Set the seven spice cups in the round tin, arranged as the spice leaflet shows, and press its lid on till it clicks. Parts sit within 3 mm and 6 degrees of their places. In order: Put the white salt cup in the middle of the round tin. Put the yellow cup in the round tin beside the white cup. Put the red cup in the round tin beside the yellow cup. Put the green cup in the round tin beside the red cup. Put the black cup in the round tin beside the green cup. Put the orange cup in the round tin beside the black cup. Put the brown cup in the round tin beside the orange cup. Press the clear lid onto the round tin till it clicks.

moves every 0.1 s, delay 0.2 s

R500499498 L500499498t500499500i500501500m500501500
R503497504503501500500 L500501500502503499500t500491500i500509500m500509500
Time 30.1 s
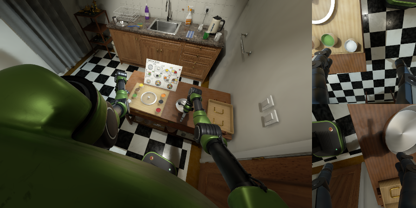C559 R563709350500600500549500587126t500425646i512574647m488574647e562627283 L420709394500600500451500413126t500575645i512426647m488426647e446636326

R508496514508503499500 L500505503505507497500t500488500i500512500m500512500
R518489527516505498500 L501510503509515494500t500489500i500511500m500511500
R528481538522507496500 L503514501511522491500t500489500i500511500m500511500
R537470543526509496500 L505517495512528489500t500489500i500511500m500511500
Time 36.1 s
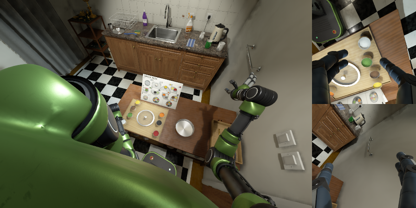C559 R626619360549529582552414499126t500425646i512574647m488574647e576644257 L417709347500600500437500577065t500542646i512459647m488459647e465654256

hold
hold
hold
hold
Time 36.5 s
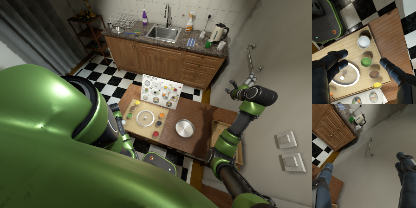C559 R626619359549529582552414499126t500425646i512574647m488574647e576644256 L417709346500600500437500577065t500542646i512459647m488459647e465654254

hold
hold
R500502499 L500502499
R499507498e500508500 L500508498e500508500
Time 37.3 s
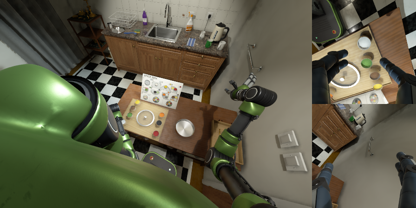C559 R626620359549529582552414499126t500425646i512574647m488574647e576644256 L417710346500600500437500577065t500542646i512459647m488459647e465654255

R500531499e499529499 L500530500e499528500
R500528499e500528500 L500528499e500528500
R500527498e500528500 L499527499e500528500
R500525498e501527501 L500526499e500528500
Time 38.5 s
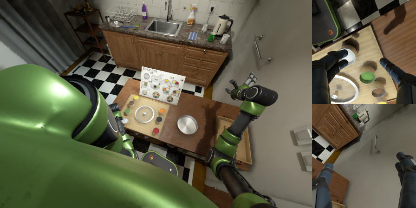C559 R626619359549529582552414499126t500425646i512574647m488574647e576644256 L417709346500600500437500577065t500542646i512459647m488459647e465654255

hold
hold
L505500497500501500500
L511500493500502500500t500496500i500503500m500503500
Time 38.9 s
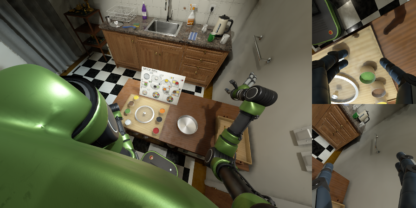C559 R626619359549529582552414499126t500425646i512574647m488574647e576644256 L417709346500600500437500577065t500542646i512459647m488459647e465654254

L523500488500505500500t500499500i500501500m500501500
L532499483500507500500t500496500i500503500m500503500
L536500481500507500500t500501500i500500501m500500501
L526499485501505500500i500499500m500499500
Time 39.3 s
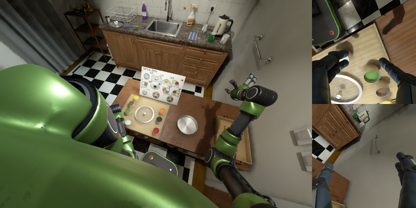C559 R626619359549529582552414499126t500425646i512574647m488574647e576644256 L423709343500600499440500580062t500540646i512461647m488461647e466653249

L514500492i500499500m500499500
hold
hold
hold
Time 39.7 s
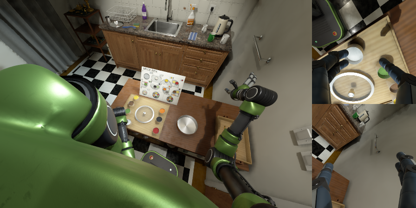C559 R626619359549529582552414499126t500425646i512574647m488574647e576644256 L430709340500600500444500583063t500541646i512460647m488460647e466651243

hold
hold
L500499498500498500500
L501500498500494500500
L503500497500488500500
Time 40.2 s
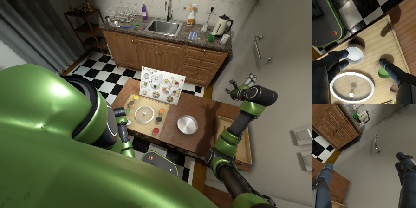C559 R626619359549529582552414499126t500425646i512574647m488574647e576644256 L430709340500600500443500582063t500541646i512460647m488460647e466651243

L504501496500482500500
L506501496500475500500
L507502495500470500500
L507502495500467500500
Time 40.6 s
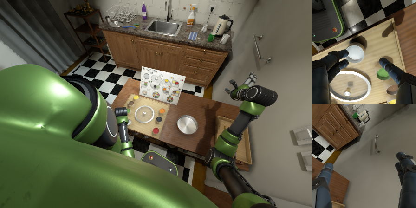C559 R626619359549529582552414499126t500425646i512574647m488574647e576644256 L431710339500600500430500571063t500541646i512460647m488460647e465651243

L507502495500465500500
L508501495500465500500
L508501495500465500500
L507501495500468500500
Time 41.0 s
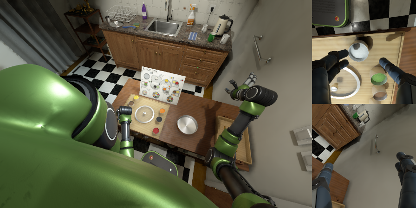C559 R626619359549529582552414499126t500425646i512574647m488574647e576644256 L434710338500600500408500540063t500541646i512460647m488460647e461652245

L506501496500473500500
L505501497500480500500
L503501497499486500500
hold
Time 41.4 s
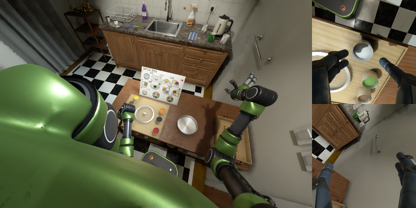C559 R626619359549529582552414499126t500425646i512574647m488574647e576644256 L436711336500600501400500506063t500541646i512460647m488460647e459653248

hold
L500499500500499500500
hold
hold
